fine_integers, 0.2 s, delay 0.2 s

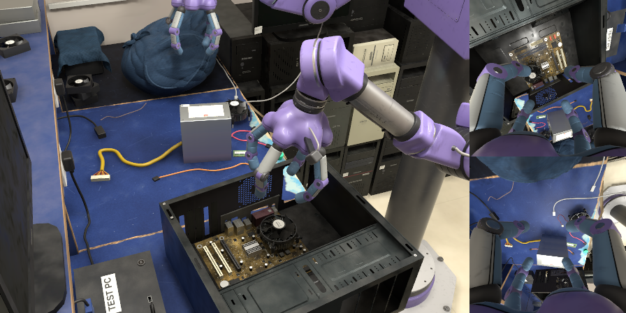R 730 -225 1014, 11 18 -98, -71 70 5, 104, tips 0 -62 179, 62 0 178, 0 62 178, -62 0 179. L 625 405 1013, 25 -1 -97, 73 66 18, 96, tips 0 58 179, 58 0 179, 0 -58 179, -58 0 179. Camera 845 1130 1681, -14 -76 -63, -98 17 0
73041,-22457,101388,-11390,27398,1922,10401,0,-6201,17857,6166,-23,17841,-10,6161,17848,-6207,1,17892,62548,40537,101337,12052,26410,1424,9627,0,5786,17896,5834,-4,17896,-17,-5800,17866,-5797,-45,17871

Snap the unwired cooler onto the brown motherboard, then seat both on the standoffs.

done
